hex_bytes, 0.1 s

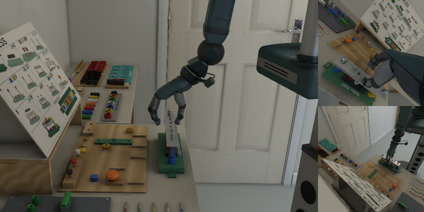R 37 442 995, -1 100 0, -100 -1 1, 42, tips 15 18 124, 24 75 125, 6 75 125. Base. Camera 558, 1 37 93, 100 -3 0

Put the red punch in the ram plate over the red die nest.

8639037E97E57B776A908800800800800800800800800800800800800
